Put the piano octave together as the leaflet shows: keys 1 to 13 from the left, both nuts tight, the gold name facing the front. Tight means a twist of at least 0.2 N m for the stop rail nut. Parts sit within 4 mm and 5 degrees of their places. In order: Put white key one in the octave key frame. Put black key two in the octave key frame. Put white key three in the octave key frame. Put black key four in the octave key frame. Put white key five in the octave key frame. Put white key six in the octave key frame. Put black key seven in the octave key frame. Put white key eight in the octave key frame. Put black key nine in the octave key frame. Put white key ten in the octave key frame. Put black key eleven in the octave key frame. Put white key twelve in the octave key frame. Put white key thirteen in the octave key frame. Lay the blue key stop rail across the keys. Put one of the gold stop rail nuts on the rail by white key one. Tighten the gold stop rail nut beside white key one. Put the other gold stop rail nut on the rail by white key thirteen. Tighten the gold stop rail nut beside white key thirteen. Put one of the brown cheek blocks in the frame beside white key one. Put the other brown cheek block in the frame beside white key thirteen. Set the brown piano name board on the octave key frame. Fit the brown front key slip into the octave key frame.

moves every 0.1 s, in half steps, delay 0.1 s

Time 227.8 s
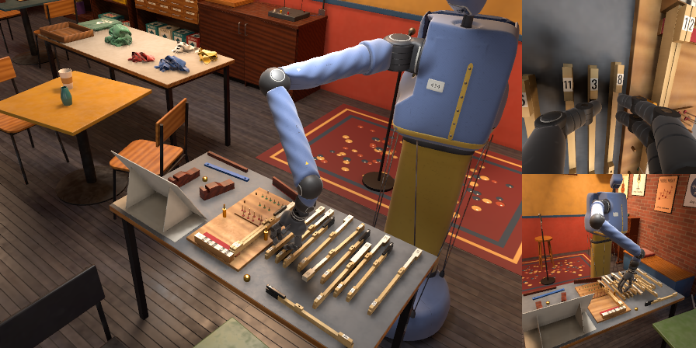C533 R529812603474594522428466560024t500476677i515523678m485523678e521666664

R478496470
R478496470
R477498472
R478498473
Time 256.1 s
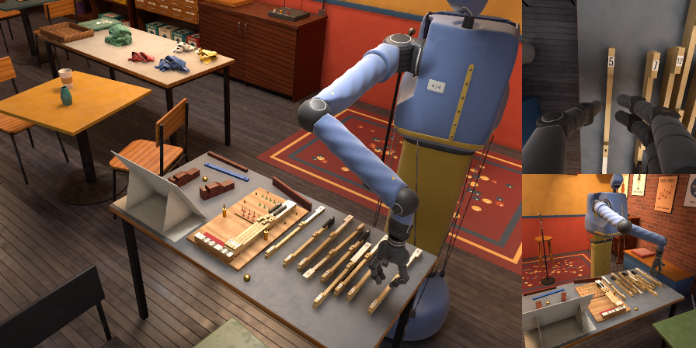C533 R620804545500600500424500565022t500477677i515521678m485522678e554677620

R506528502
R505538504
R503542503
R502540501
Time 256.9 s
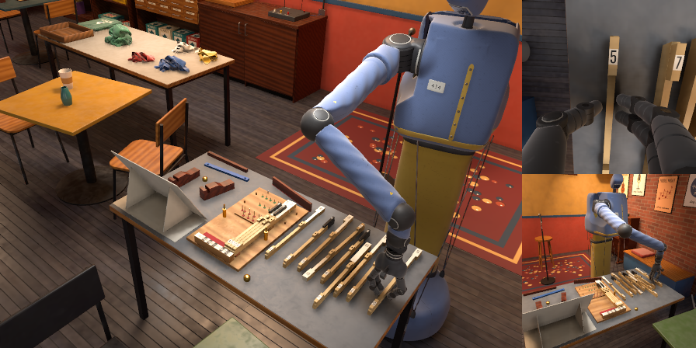C533 R620818545500600500424500565022t500477677i515521678m485522678e557685619

R502498501
Rt500505500i500496500m500496500
Rt500506500i500495500m500495500
Rt500506500i500495500m500495500
Rt500506500i500495500m500495500
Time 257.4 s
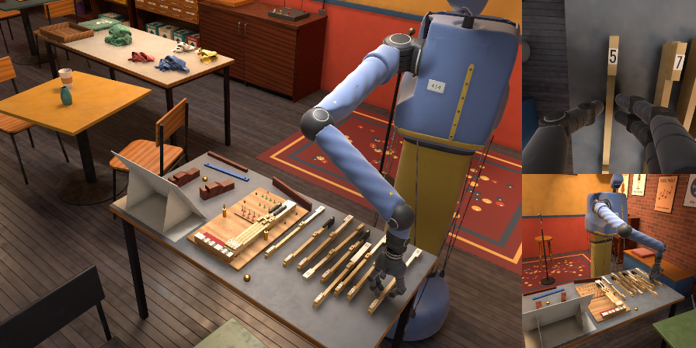C533 R620818546500600500424500565015t500481677i515519678m485519678e557686619

Rt500506500i500495500m500495500
Rt500504498i500497499m500497499
Rt500513494i500491496m500490496
Rt500521489i500484493m500484493
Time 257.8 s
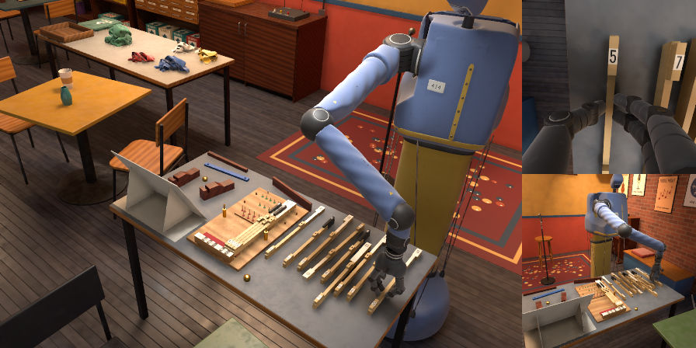C533 R620818546500600500424500565009t500484678i515516679m485516679e557686619

Rt500523488i500482492m500482492
Rt500523488i500482492m500481492
hold
hold
R503482500
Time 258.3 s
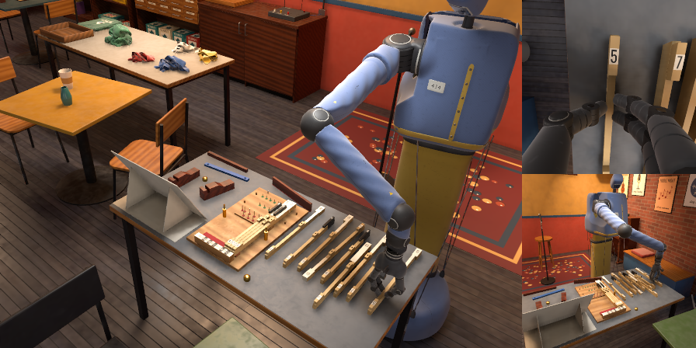C533 R620818546500600500424500565006t500486676i515515678m485515678e557686619

R503464500
R502440501
R502426501
R503434500
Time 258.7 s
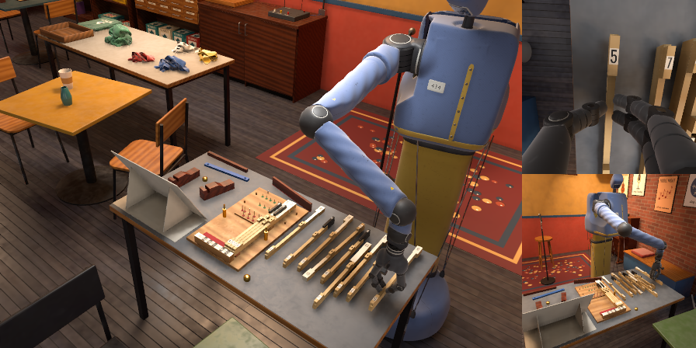C533 R620811546500600500424500565006t500486676i515515678m485515678e555682620

R503456500
R504476501
hold
hold
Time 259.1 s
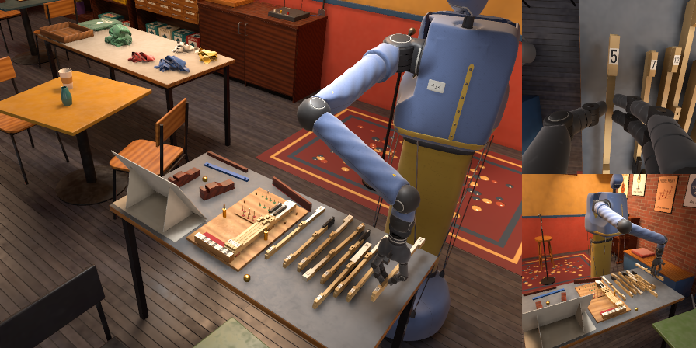C533 R620801546500600500424500565006t500486676i515515678m485515678e553676620

hold
R489496506
R473494516
R447490531e461486535
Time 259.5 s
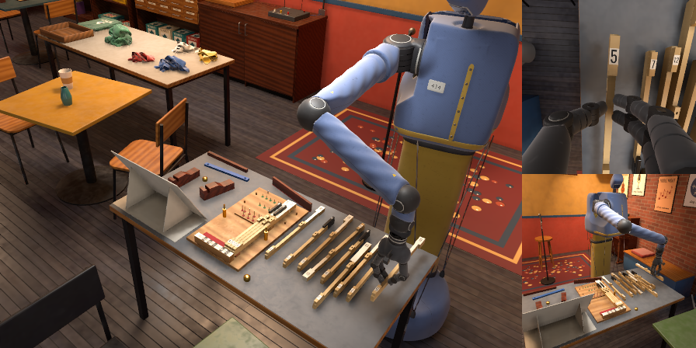C533 R619801546500600500424500565006t500486676i515515678m485515678e553676621

R424488545
R407486555
R399488558502500501500
R399486558
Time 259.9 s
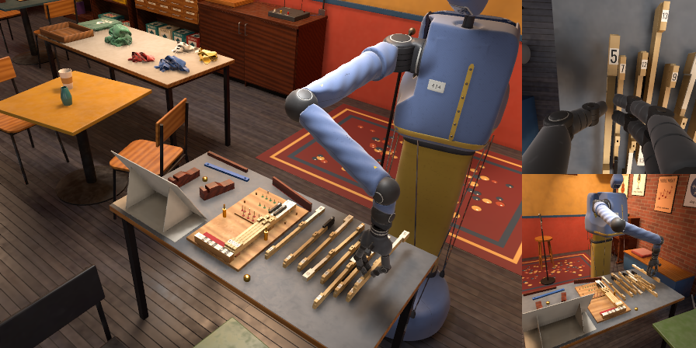C533 R603799555500600500424500565006t500486676i515515678m485515678e541672633

R399486558
R396486558500500500500e442482588
R398484557e449476583
R399484558
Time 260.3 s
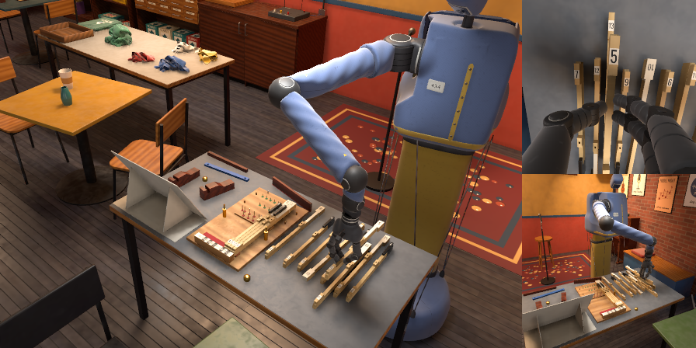C533 R580797568499600499424500564006t500486676i515515678m485515678e527668652

R398488560502500501500
R398486557
R398484557
R398484557500500503500
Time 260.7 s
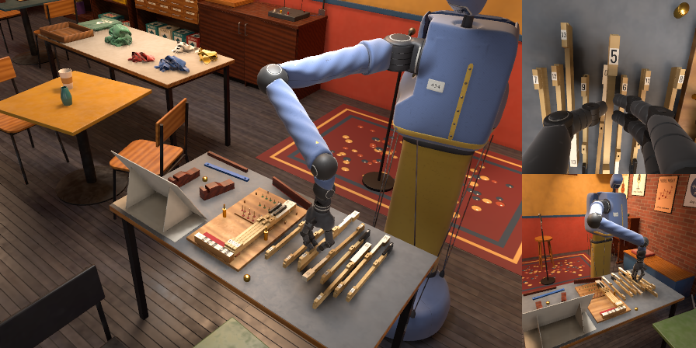C533 R557794581499600499424499564006t500486676i515515678m485515678e518664671

R399486558e475484581
R398486560e479484577
R396484558t500522489i500482492m500480491e482488579
R398484557e485490575
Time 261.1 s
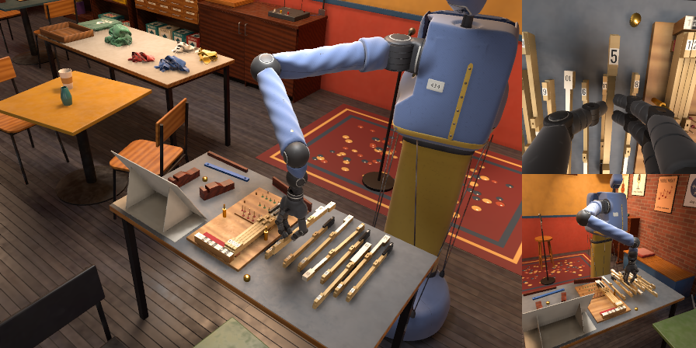C533 R536792593498600499423499564006t500486676i515515678m485515678e512660690

R396486558500500503500e488490572
R399486558e492492567
R399484558e494492561
R402486555e496490550
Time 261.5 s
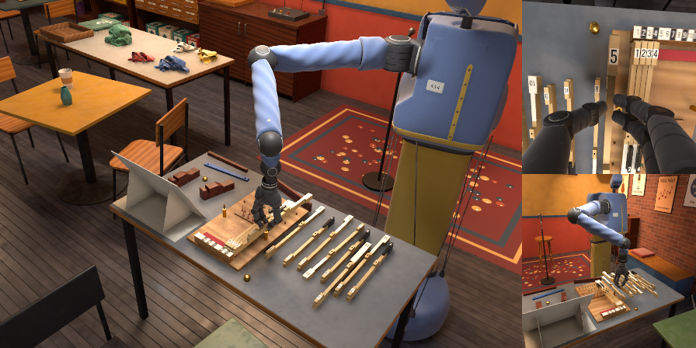C533 R510789607497600499423499564006t500486676i515515677m485515678e509658707

R409496553
R432514539
R458536524
R482542511
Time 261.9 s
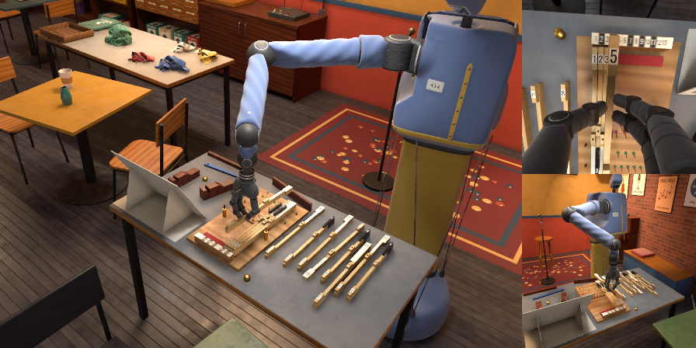C533 R490789618497600499423499564006t500486676i515515677m485515678e508657716

R497530503
R504514501499500502500
R503502503
R503496503
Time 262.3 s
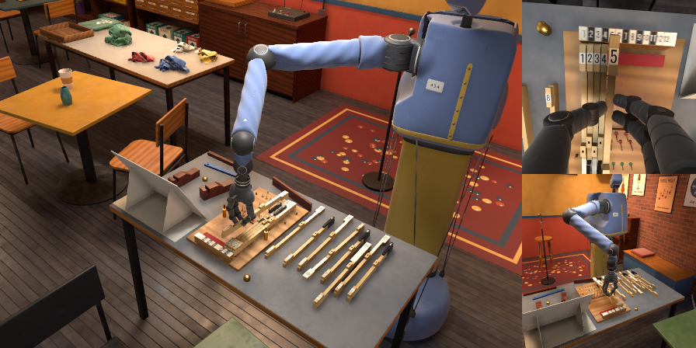C533 R487797620497600499423498564006t500486676i515515677m485515678e508660716

hold
hold
hold
hold
R503496500
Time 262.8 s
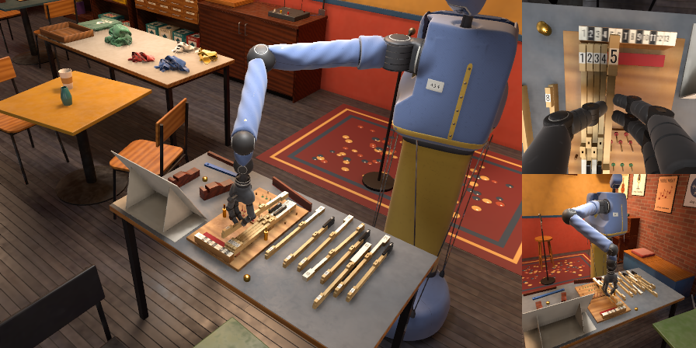C533 R487797620497600498423498564006t500486676i515515677m485515678e508661716

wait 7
R503494503
hold
hold
hold
hold
hold
hold
R502504501
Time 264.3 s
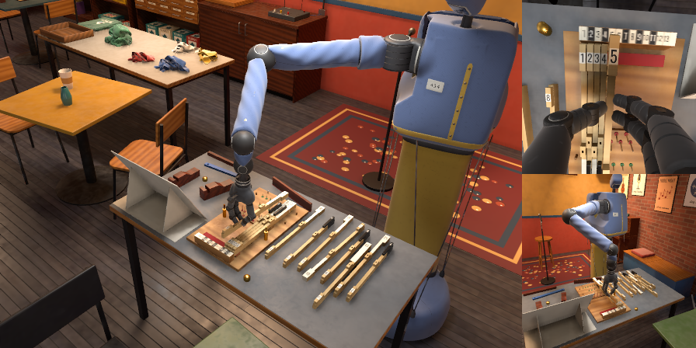C533 R487797620497600498423498564006t500486676i515515677m485515678e508660716

R502510501
R503512500
R503510500
R504506501
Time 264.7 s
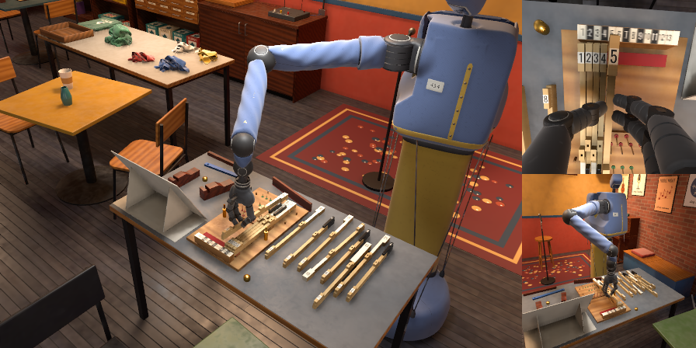C533 R487800620497600499423498564006t500486676i515515677m485515678e508662715

R507504501t500521490m500479490
R506506500
R503510500
R502512501
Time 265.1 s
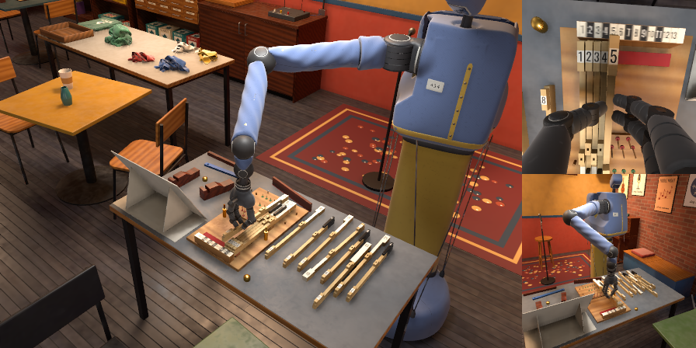C533 R488802620497600499423498564006t500486676i515515677m485515678e508663714

R502510501
R503510500
R503508500
hold
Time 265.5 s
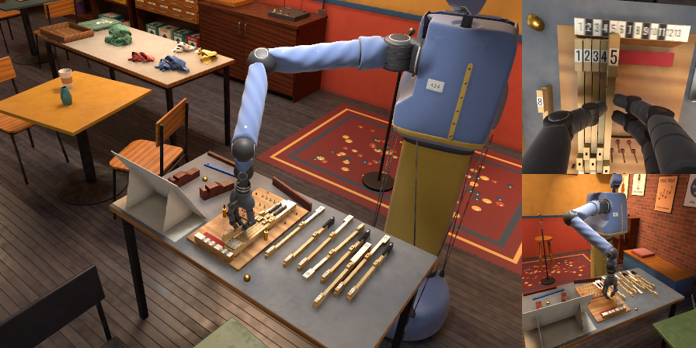C533 R488804620496600498423498564006t500486676i515514677m485515678e508664714

hold
R503500500
R503490500
R503474500
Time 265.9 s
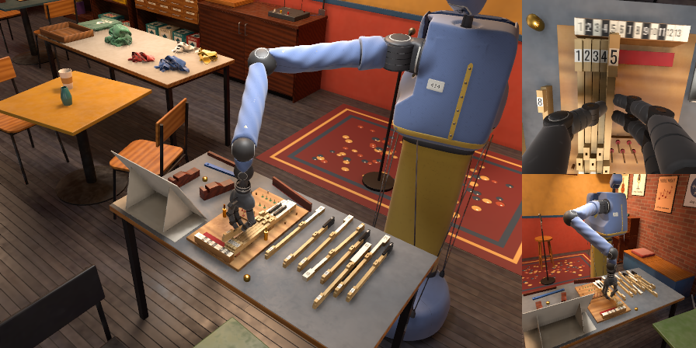C533 R487804620497600498423498564006t500486676i515514677m485515678e508664713

R503458500e499482502
R502458501
R500468500
R497480497
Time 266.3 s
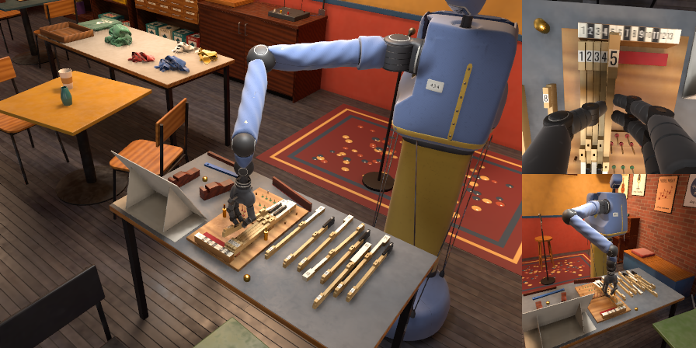C533 R488799620497600498423498564006t500486676i515514677m485515678e508661716

hold
hold
hold
hold
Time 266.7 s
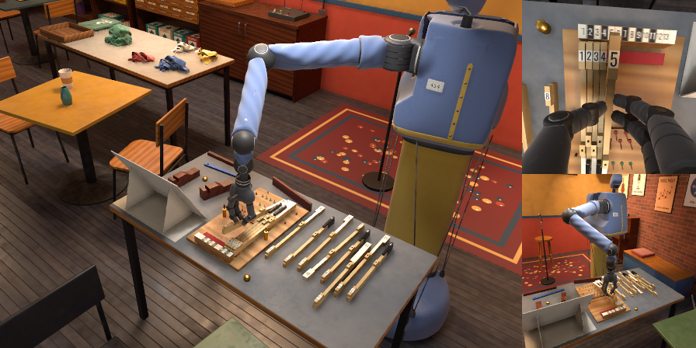C533 R488797621497600499423498564006t500486676i515514677m485514678e508660716

hold
hold
R498494493505498497500
R497494492512498492500
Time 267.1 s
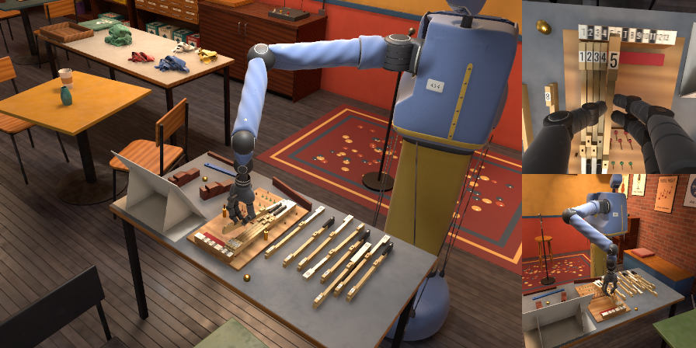C533 R487797620497600499423498564006t500486676i515514677m485514677e508660716

R495494488515500489500
R495494488515500489500
Rt500522489i500483493m500482492
R500492494503500500500t500522489i500482492m500487494
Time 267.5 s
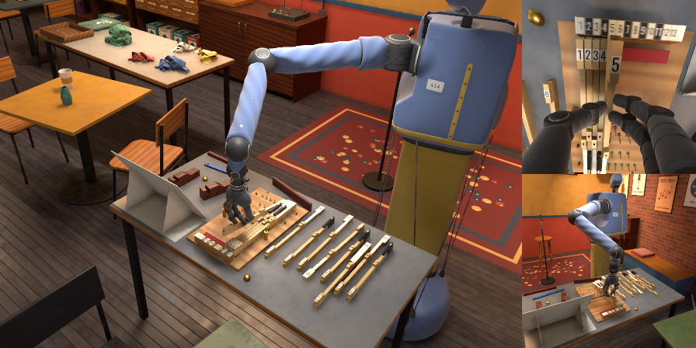C533 R487798619506599510423498563004t500486676i515515677m485510675e509661704

hold
hold
hold
hold
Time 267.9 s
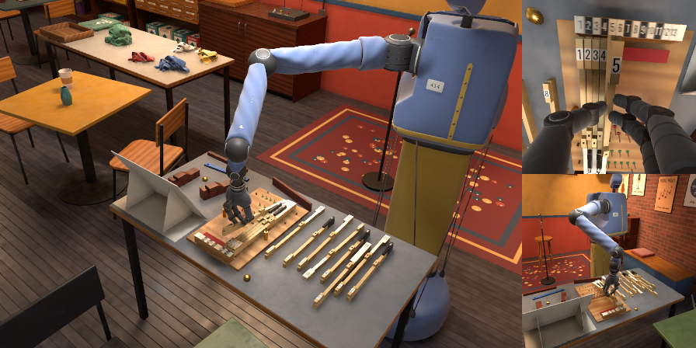C533 R487797619505599511423497563004t500486676i515515677m485510676e509661703

hold
R498492496504500495500
R498492496508498488500
R500494494510500485500e511506435
R501494496512500486500
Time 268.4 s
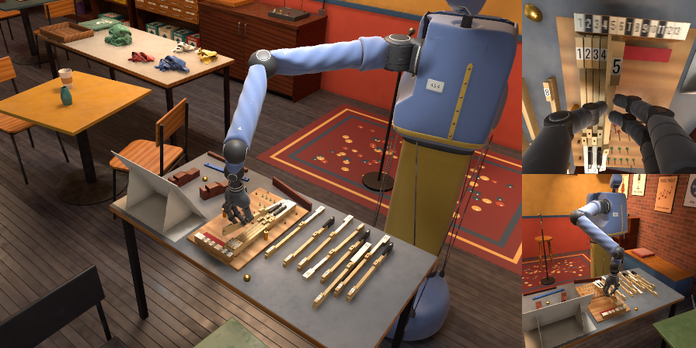C533 R487797619510599514422499563003t500487676i515515677m485510676e510661699

hold
hold
hold
hold
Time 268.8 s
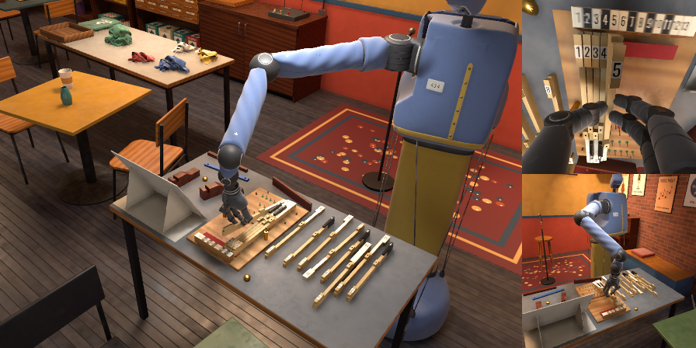C533 R486797619516597519422500563003t500487676i515515677m485511676e511661692

Ri500480492m500487494
hold
hold
R501480498e504482483
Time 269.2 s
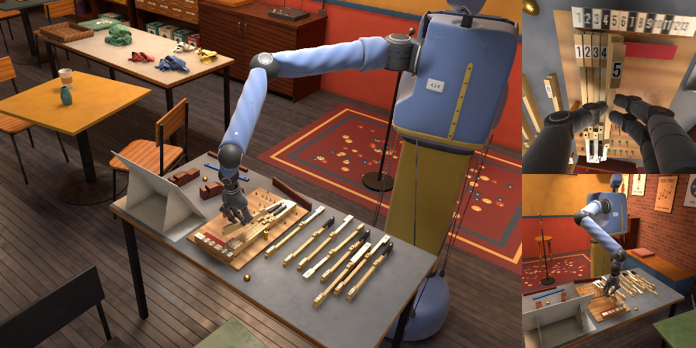C533 R486797619515597519422500563003t500487676i515515677m485511676e511661692

R503462500e502464483
R501444498e499464492
R500432497
R500428494
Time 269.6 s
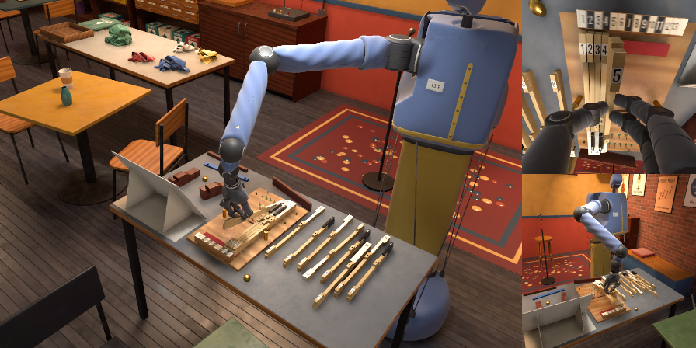C533 R487789620515597519422500563000t500494673i515511677m485507675e511654692

R504434498t500513493i500490495m500490496e502464494
R510436495501500498500e505454485
R514434493t500495505i500502504m500503504
R520438489t500495505m500502504
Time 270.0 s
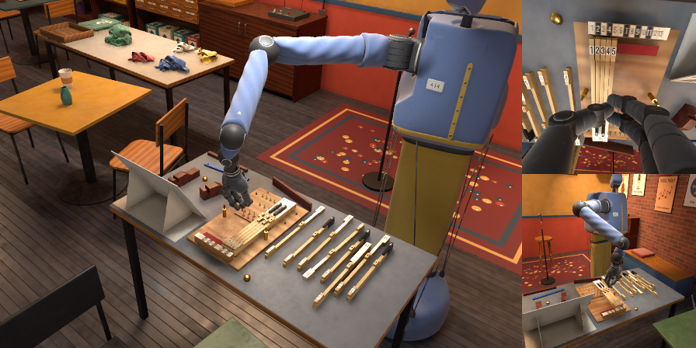C533 R487775618516597518422501563000t500497672i515506675m485506675e511645694

R529444482504500498500i500500502m500500502e509470471
R528458480t500504499i500496498m500497499e513464461
R517478486t500512494i500490495m500491496
Rt500518491i500486494m500487494
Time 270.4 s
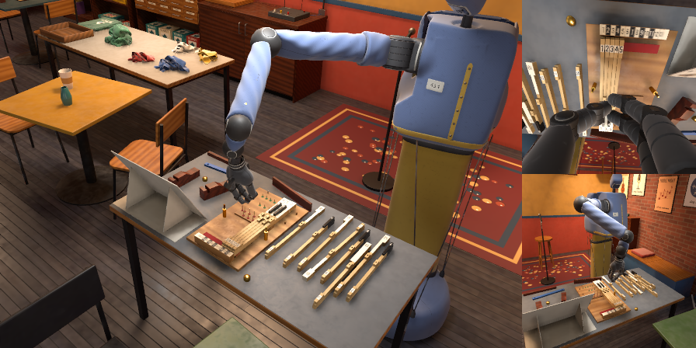C533 R492765614516597520422500563000t500494676i515507677m485507677e512637692

Rt500513493i500489495m500490495
R503496503t500506497i500494498m500495498
Rt500500499i500499500m500499500
Rt500498500i500501500m500501500
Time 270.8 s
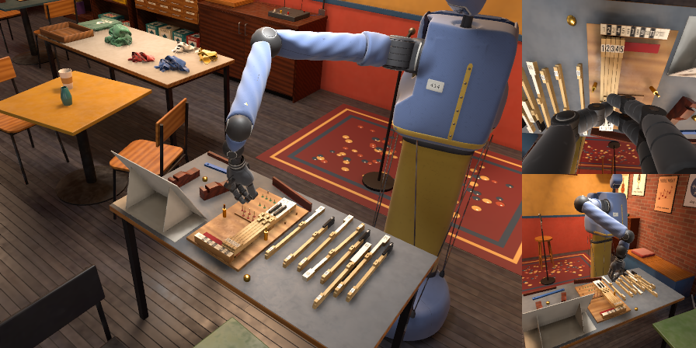C533 R492765614517597520422500563000t500495675i515506677m485506677e512636691

Rm500501500
Rt500501500
R507500501499500502500t500501500
R518506497t500494501i500505501m500505501
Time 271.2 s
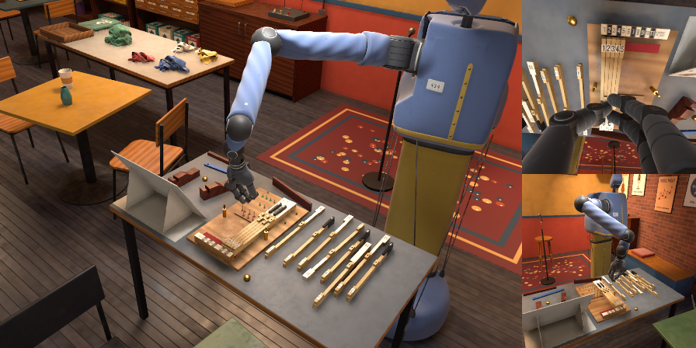C533 R493765614516597520422500563000t500494675i515507677m485507677e512636691

R535514493497500503500t500487501i500512501m500511501
R561528487495500503500t500485501i500514501m500513501
R583540484493500505500i500510500m500510500
R596548480492500506500t500495500
